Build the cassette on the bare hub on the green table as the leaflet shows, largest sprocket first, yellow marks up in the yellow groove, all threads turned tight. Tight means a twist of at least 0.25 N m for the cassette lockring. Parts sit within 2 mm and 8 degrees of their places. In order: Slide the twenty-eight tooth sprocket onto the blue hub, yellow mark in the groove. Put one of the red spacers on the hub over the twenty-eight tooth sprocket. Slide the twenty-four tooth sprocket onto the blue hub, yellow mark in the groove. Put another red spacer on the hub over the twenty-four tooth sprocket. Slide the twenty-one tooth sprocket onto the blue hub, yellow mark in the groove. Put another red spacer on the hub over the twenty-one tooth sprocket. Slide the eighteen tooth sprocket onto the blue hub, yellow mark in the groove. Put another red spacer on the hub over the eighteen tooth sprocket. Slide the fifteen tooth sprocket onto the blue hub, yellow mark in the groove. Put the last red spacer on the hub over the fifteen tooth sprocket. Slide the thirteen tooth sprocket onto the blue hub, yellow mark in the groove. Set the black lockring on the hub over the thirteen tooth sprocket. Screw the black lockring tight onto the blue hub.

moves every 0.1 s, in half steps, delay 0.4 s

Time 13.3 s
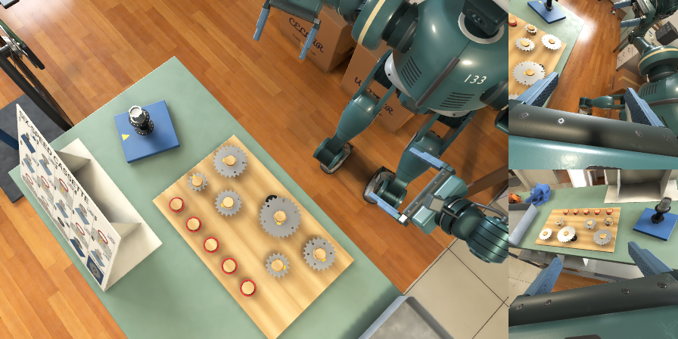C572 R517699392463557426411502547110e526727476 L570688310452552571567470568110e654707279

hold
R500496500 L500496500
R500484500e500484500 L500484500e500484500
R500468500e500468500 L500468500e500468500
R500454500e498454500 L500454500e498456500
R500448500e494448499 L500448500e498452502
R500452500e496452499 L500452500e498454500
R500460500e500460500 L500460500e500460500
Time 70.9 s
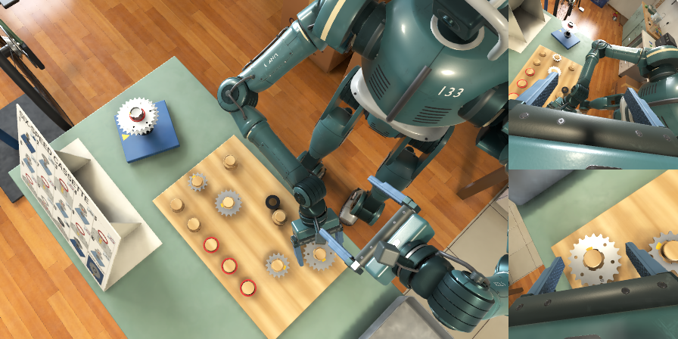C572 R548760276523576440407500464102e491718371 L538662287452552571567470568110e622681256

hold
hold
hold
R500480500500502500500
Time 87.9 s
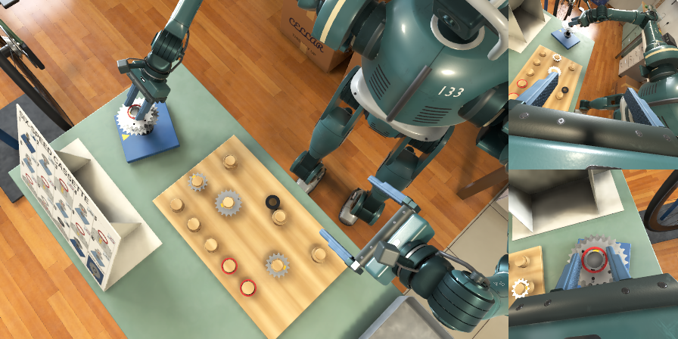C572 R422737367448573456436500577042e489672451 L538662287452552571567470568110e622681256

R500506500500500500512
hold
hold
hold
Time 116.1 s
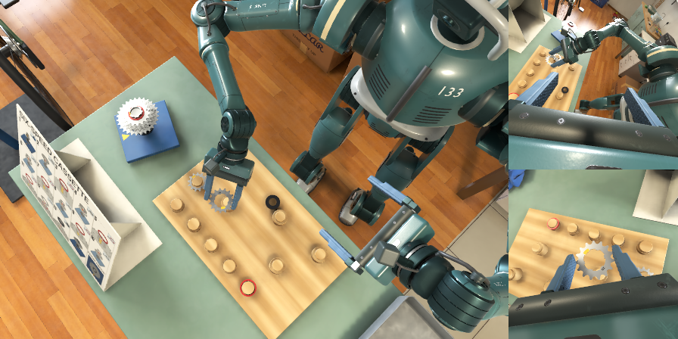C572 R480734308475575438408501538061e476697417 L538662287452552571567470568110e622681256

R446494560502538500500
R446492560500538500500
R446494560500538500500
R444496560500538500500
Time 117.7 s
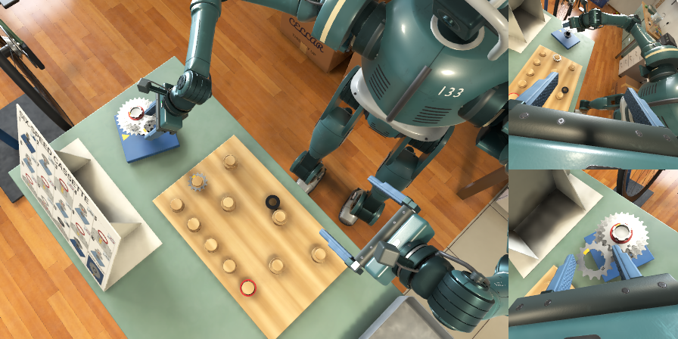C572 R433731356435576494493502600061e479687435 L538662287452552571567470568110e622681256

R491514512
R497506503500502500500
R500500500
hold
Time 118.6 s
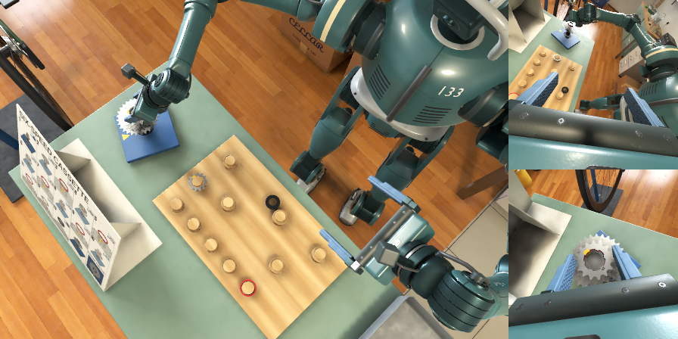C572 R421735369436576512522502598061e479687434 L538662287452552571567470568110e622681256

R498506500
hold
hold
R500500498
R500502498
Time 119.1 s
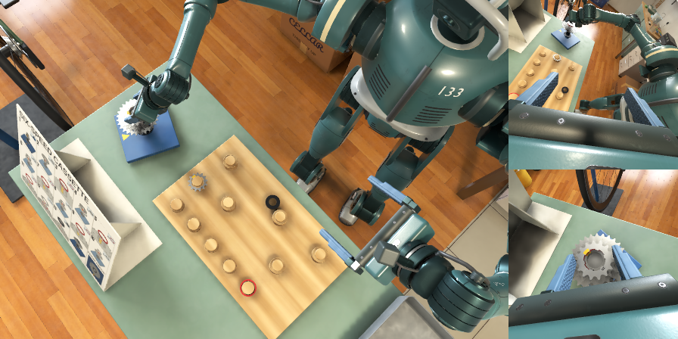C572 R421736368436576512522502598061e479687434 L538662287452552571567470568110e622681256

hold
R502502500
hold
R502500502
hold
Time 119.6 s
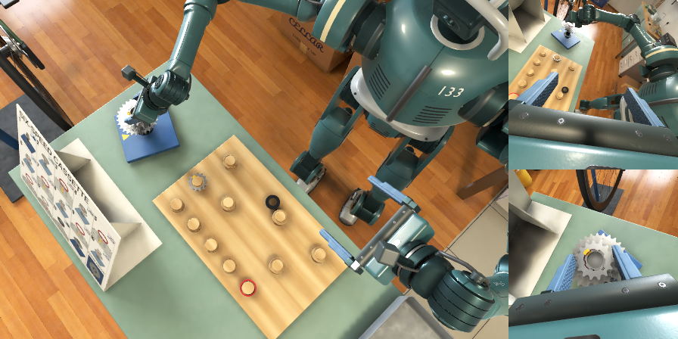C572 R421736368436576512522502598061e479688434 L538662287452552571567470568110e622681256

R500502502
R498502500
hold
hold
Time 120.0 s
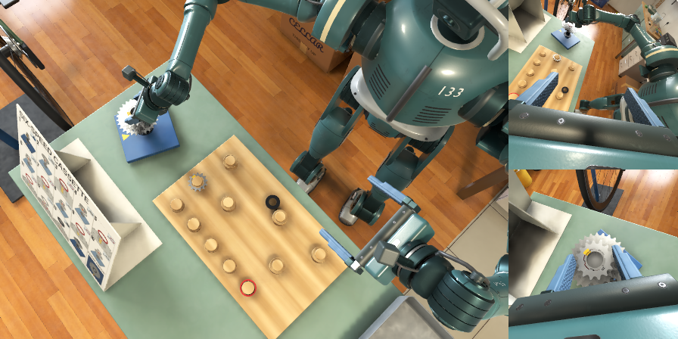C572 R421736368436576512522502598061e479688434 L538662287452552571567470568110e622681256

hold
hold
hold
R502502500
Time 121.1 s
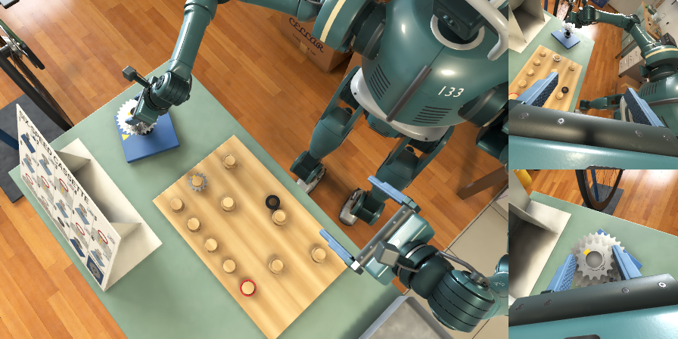C572 R421737368436576512522502598061e479688434 L538662287452552571567470568110e622681256

hold
R503482495500498500500
R510466484500492500500
R526472456500482500500
R542490429502474500489
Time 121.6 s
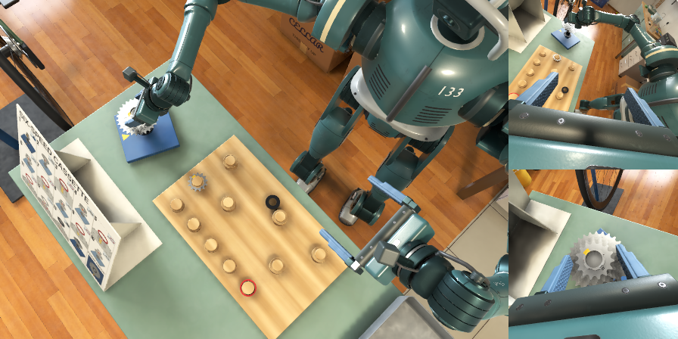C572 R421738368436576512522503598073e479688434 L538662287452552571567470568110e622681256

R554502411502468500500
R557506408500466500500
R559508408500466500500
R559510406500466500500
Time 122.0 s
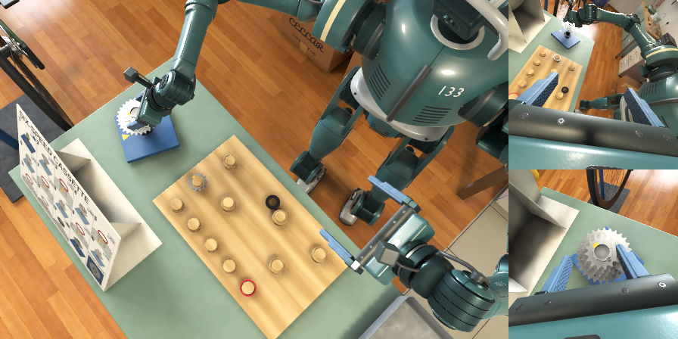C572 R425733362435576506513502599072e479688433 L538662287452552571567470568110e622681256

R559510406500466500500
R559510406500466500500e493522449
R559510406500466502500e493518445
R559510406500466502500
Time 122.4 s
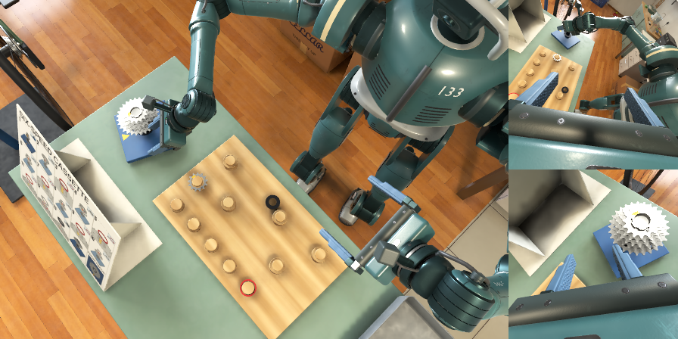C572 R438734343435576491488502599062e477693426 L538662287452552571567470568110e622681256

R559512406500466500500
R559514406500466500500
R559514408500466500500
R561514409500464500500
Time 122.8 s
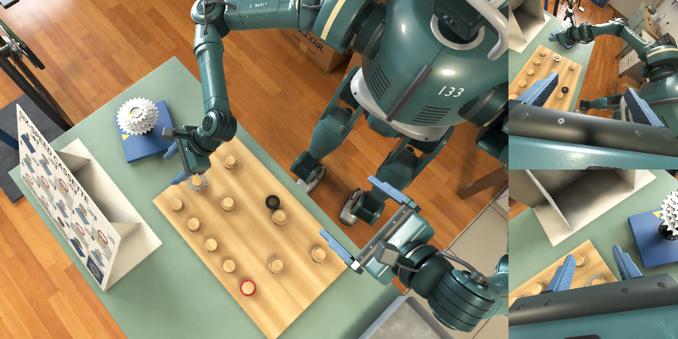C572 R451736324438575475464501593062e475698414 L538662287452552571567470568110e622681256

R561516409498464500500
R561518409498466500500
R561518409500466500500e512508437
R561520409500466502500
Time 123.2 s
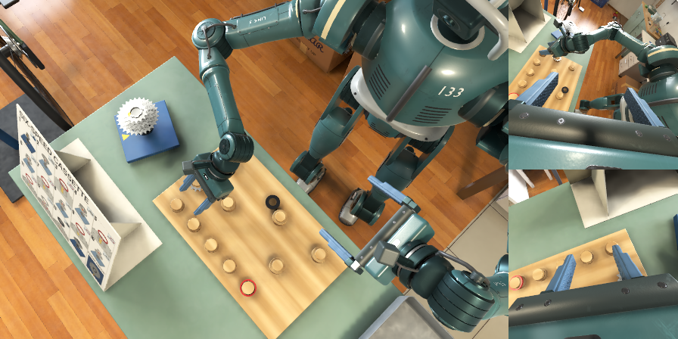C572 R464738304446575461441501581062e476703401 L538662287452552571567470568110e622681256

R558520410498466502500
R560524411498466500500
R558526412498466500500
R557530414498466500500
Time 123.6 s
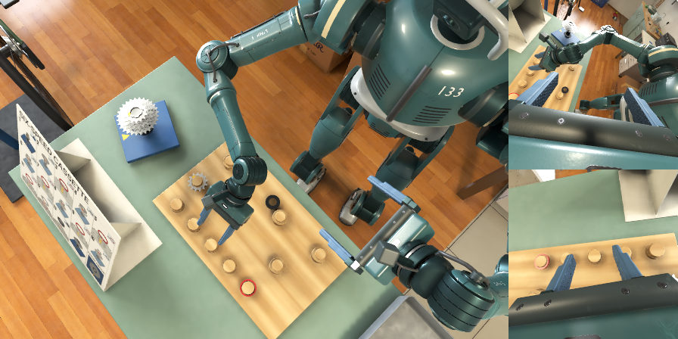C572 R478741285458574448423500563062e479706388 L538662287452552571567470568110e622681256

R551536425498468500500
R542538439498474500500
R527536461500480500500
R515532479500486500500
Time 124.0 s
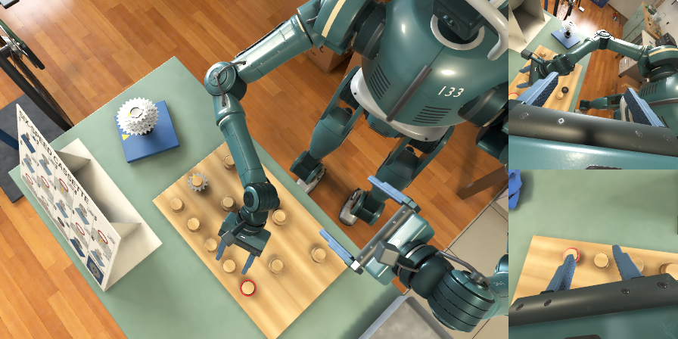C572 R491747266471574439409500542062e484709375 L538662287452552571567470568110e622681256

R506520493
R502508498498498500500
hold
hold
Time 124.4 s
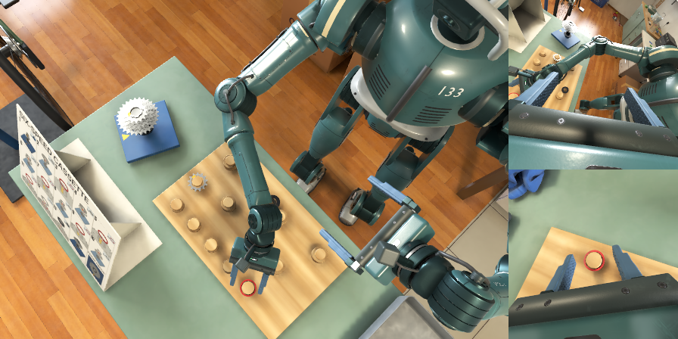C572 R499754255483573434403500525062e490711365 L538662287452552571567470568110e622681256

R498512498
R497524495
R499528496
R500522500
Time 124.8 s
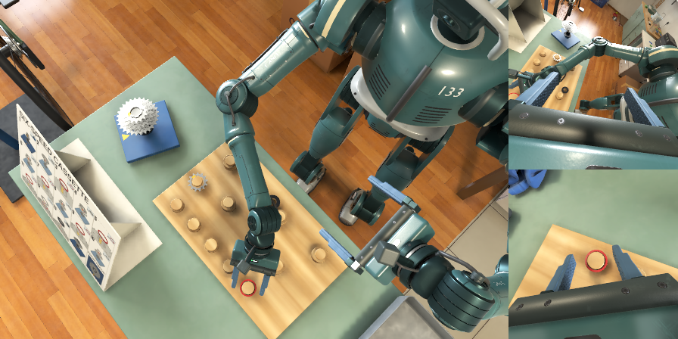C572 R500756254484573433403500523062e491712365 L538662287452552571567470568110e622681256

R502516502
R502510500
R500506498
R500504500
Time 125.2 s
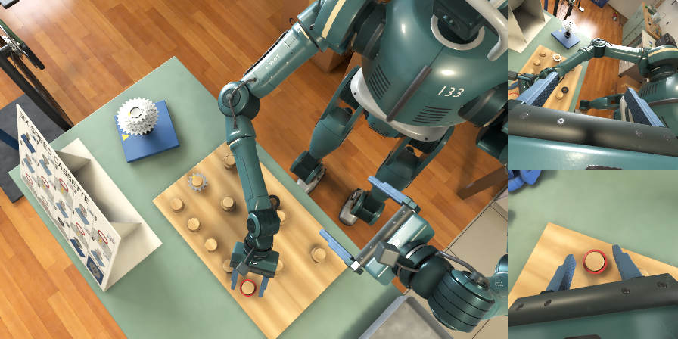C572 R500761253484573433403500524062e492714364 L538662287452552571567470568110e622681256

hold
R500500500502500500469
hold
hold
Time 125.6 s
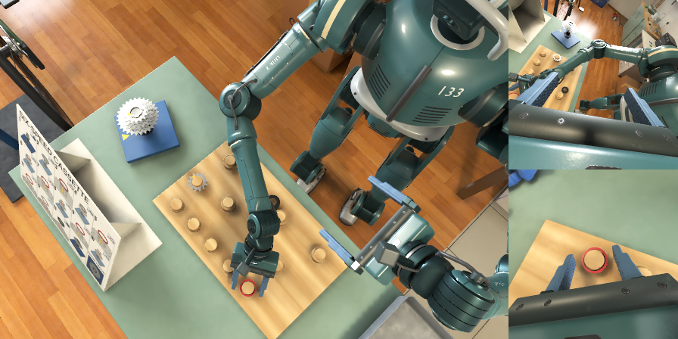C572 R500762253484573433403500524062e493715364 L538662287452552571567470568110e622681256

hold
hold
hold
hold
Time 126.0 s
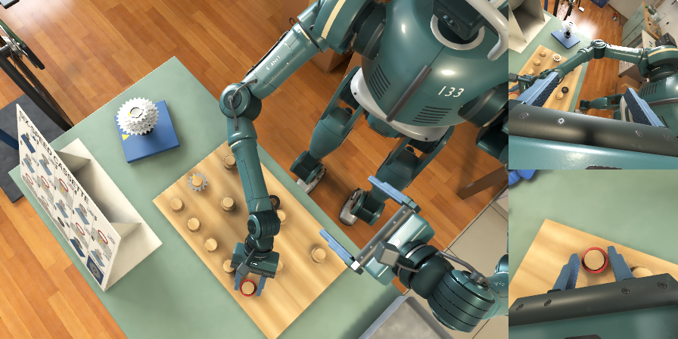C572 R500762253484573434403500524043e493714364 L538662287452552571567470568110e622681256

hold
R500480500
R498458502e485478503
R494436507498504500500e478470506
R488426518500508500500
R471430541500512500500
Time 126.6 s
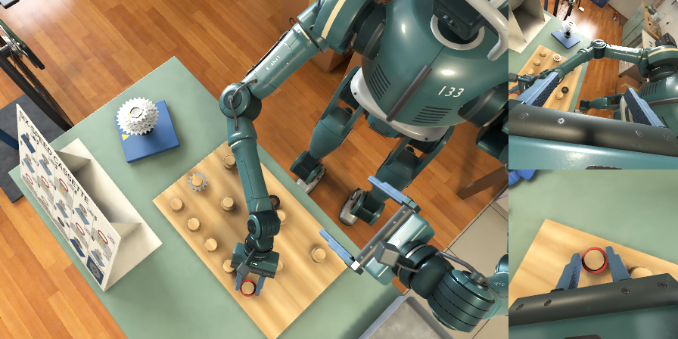C572 R500762253484573434403500524041e493714364 L538662287452552571567470568110e622681256

R456440562500512500500
R446456578500512500500
R445464584500514500500
R444472588500514500500
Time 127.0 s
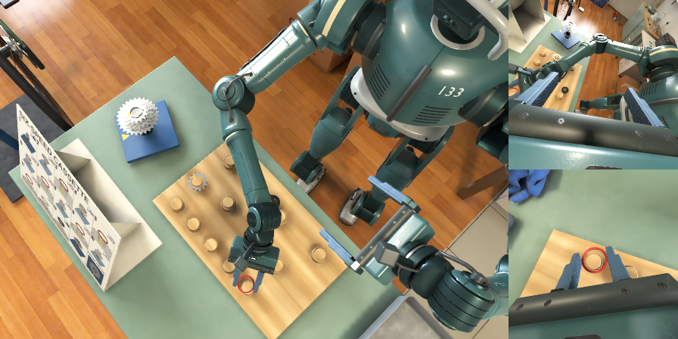C572 R498748256481573434404500527041e489709365 L538662287452552571567470568110e622681256

R442476588500514498500
R440480589502514498500
R440480589502514500500e481472586
R441484592500514500500e487470587
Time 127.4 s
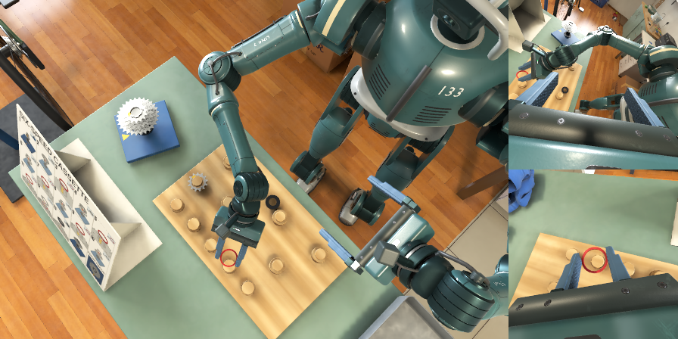C572 R486739273475573436407500537041e480705379 L538662287452552571567470568110e622681256

R442484590500514500500e493472589
R442486590500512500500e500472586
R441488592500512500500e505466583
R441490592500514500500
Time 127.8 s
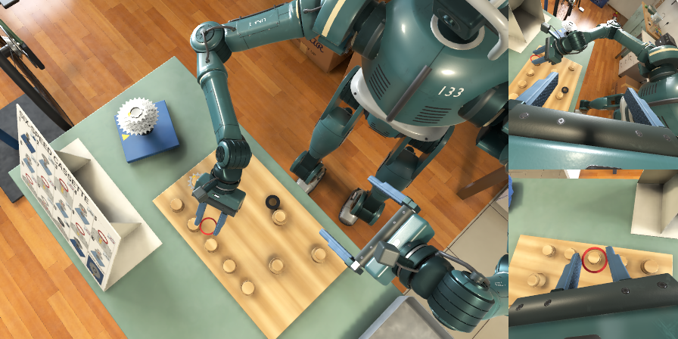C572 R473735292469573439411500546041e475701397 L538662287452552571567470568110e622681256

R439490591502514500500
R439490591502514500500
R441490592500514502500
R441494592500514502500
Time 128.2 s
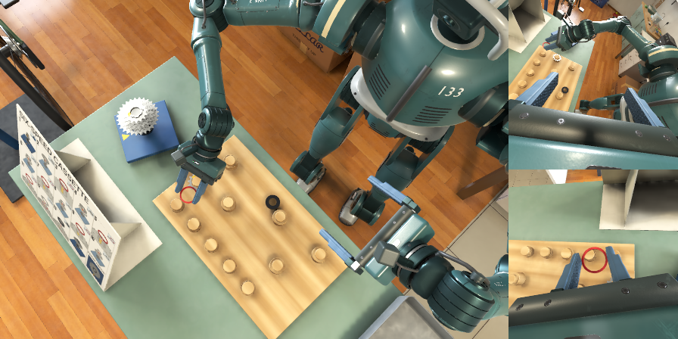C572 R460732311463573442416500554041e475694416 L538662287452552571567470568110e622681256

R441494592500512500500
R441496592500512500500
R441498592500514500500
R441500594502514500500
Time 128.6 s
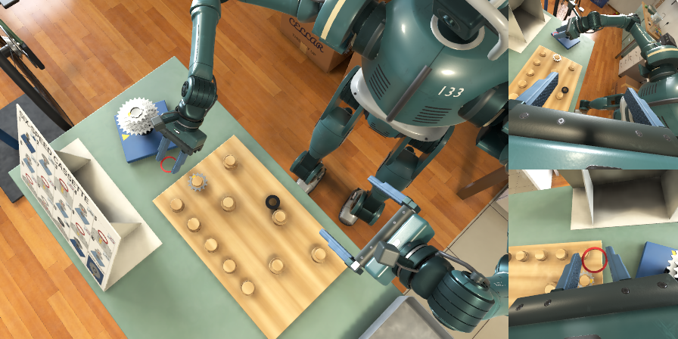C572 R447731330457573447422500563041e478686433 L538662287452552571567470568110e622681256

R442502590502514500500
R448506581500512502500
R456510570500510502500
R469514549500508500500
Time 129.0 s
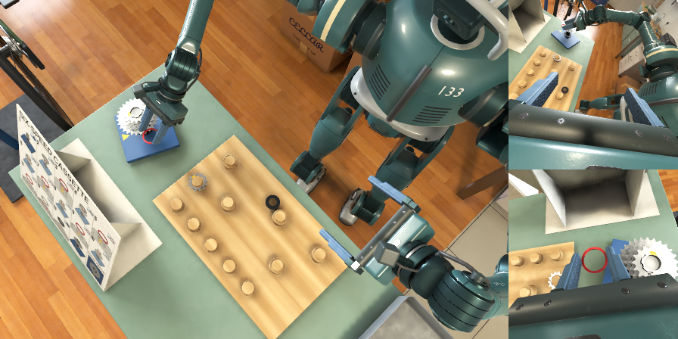C572 R434730349452573451429500570041e485678445 L538662287452552571567470568110e622681256

R482518527
R492514510502502500500
hold
hold
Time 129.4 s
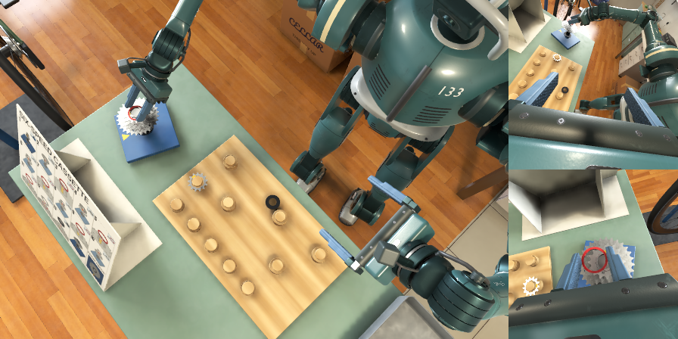C572 R423732365448573455435500576041e489672452 L538662287452552571567470568110e622681256

hold
R502502500
R502506500
R502508500
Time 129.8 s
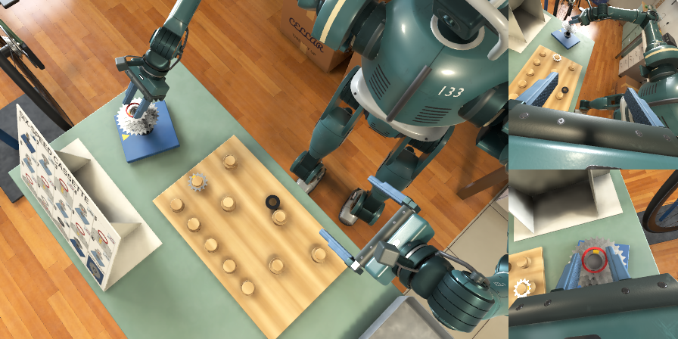C572 R422735367448573456436500577041e490672452 L538662287452552571567470568110e622681256

R500506500
hold
R500502498
hold
R502502500
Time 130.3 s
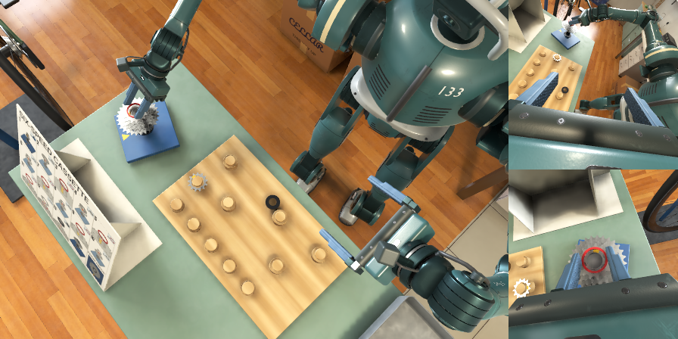C572 R422736367448573456436500577041e490672452 L538662287452552571567470568110e622681256

hold
hold
R500500502
R498502502
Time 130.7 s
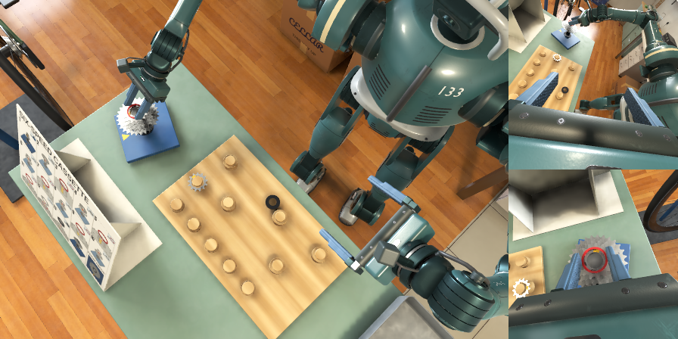C572 R422736366448573456436500577041e489672451 L538662287452552571567470568110e622681256

hold
hold
R500502498
hold
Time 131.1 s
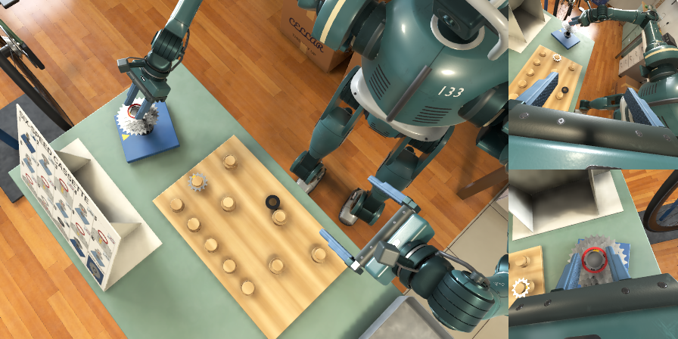C572 R422736367448573456436500577041e490672452 L538662287452552571567470568110e622681256

R500502498
R500502500
hold
hold
hold
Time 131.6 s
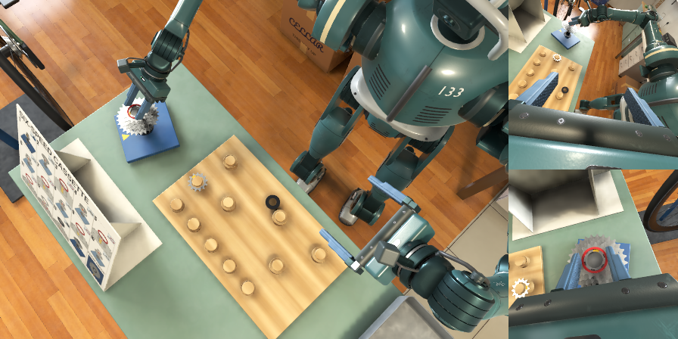C572 R422736367448573456436500577041e489672451 L538662287452552571567470568110e622681256

R500500500
R500502500498500500513
hold
R500502502500500500500
R500500500
hold
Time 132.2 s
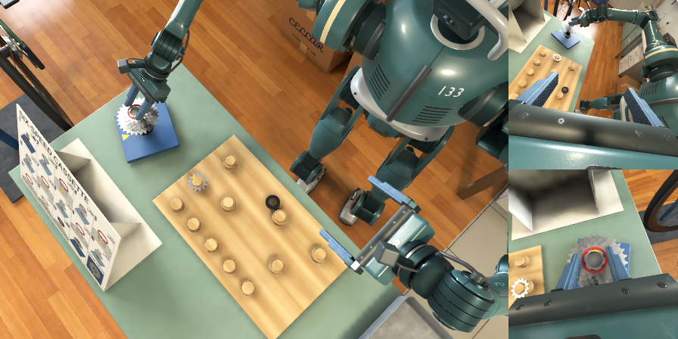C572 R422737367448573456436500577041e489672451 L538662287452552571567470568110e622681256

hold
hold
R503478497500504500500
R511462488500508498500
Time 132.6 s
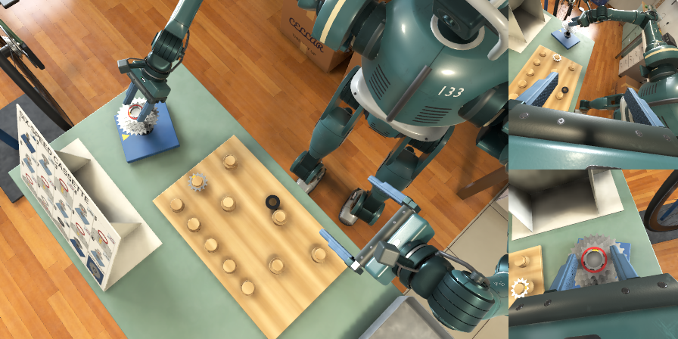C572 R422737367448573456436500577054e489672451 L538662287452552571567470568110e622681256

R532466466500516498500
R551480444500522498516
R562496430502524498500
R567506427502526498500
R567516427501528496500
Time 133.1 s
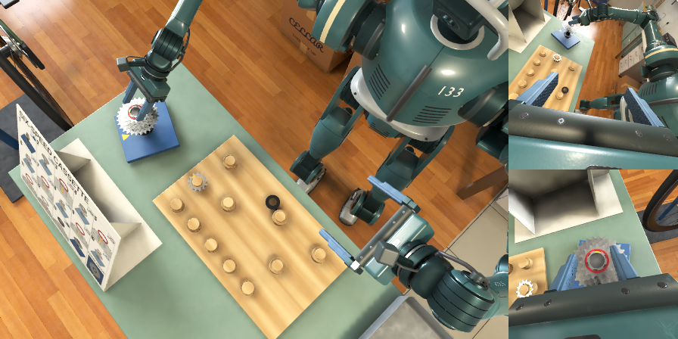C572 R423733366447573458438500578054e490672452 L538662287452552571567470568110e622681256

R567522427501528496500e459560417
R569530427501526496500e463558406
R567534428501526496500e471560400
R565544434503526497500e480562393
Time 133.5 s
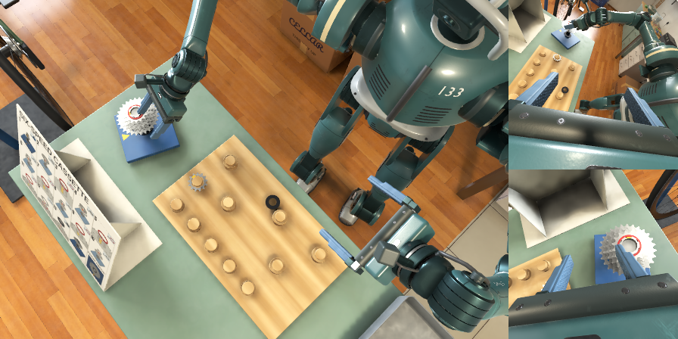C572 R436731353441575468452500588070e484679444 L538662287452552571567470568110e622681256

R560552439503526497500e492562396
R550558449501524496500e501552410
R537562463500522498500
R521554480500516498500
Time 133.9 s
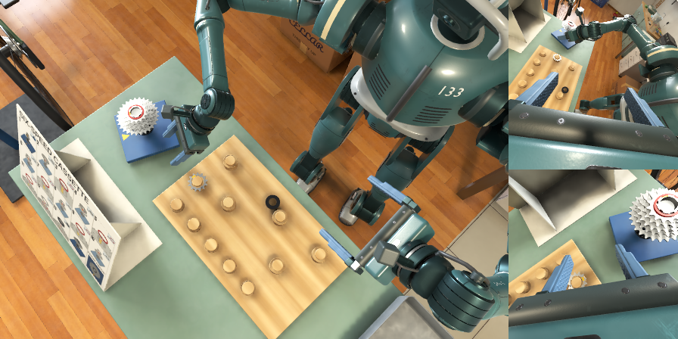C572 R450736338438576480470501596070e476692425 L538662287452552571567470568110e622681256

R510540492500510498500
R504522499
R502508500500502500500
hold
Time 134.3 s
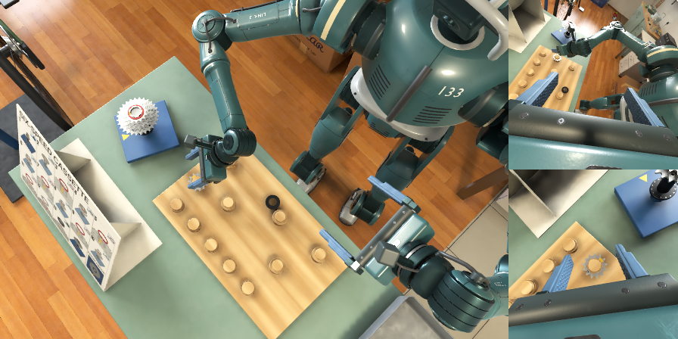C572 R461747327438578493488500599070e476703405 L538662287452552571567470568110e622681256

hold
R498518500
R496534501
R498536502
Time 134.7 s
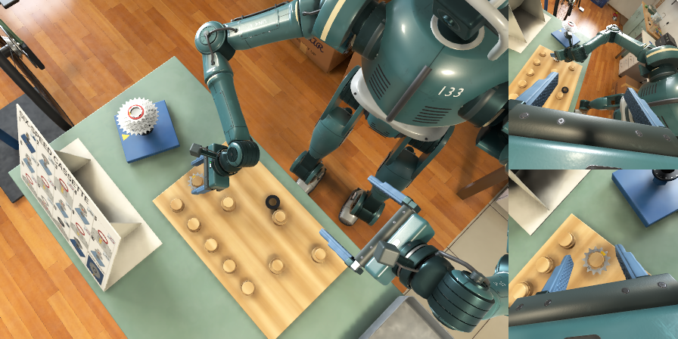C572 R462753326438578496493500600070e477707402 L538662287452552571567470568110e622681256

R498524502
R500516502
R500510500
R500506500
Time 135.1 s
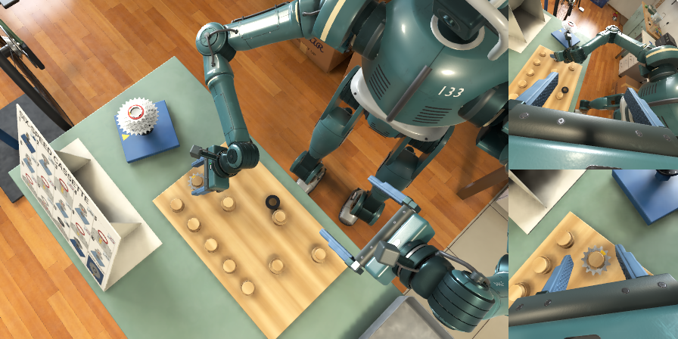C572 R462757326438578496494500600070e478708402 L538662287452552571567470568110e622681256

R500504500
hold
hold
R500500500500500500472
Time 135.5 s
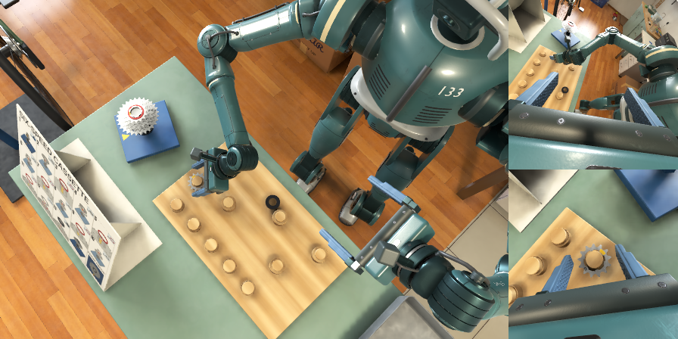C572 R462761326438578496493500600070e479709402 L538662287452552571567470568110e622681256

hold
hold
hold
hold
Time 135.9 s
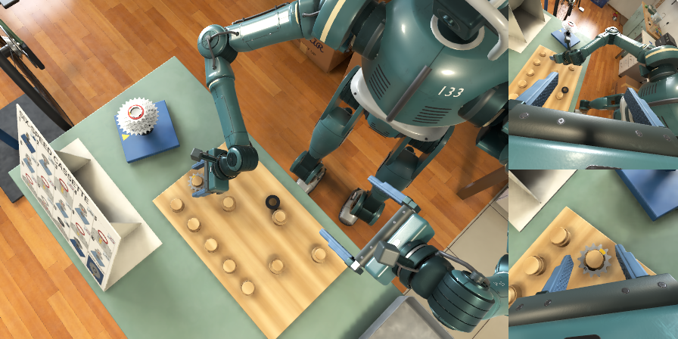C572 R462761326438578496493500600070e479709402 L538662287452552571567470568110e622681256

hold
hold
hold
R500480500500498500500
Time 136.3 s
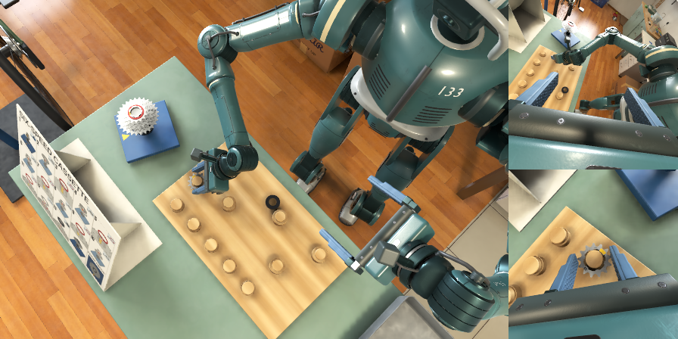C572 R462761326438578496493500600053e479709402 L538662287452552571567470568110e622681256

R500460500500494500500
R496446501500484500500
R493440505500474500500
R483438513500466500500
R475442523500464498500
R466448534500464498500
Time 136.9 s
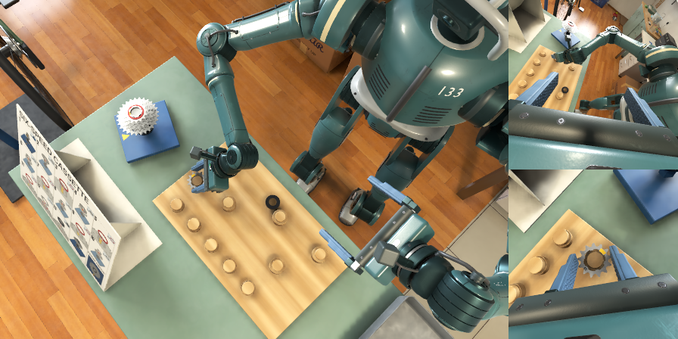C572 R462756326438578494490500599053e477706405 L538662287452552571567470568110e622681256

R461454539498464500500
R458462542498462500500
R458470544500462500500
R455474548500464500500
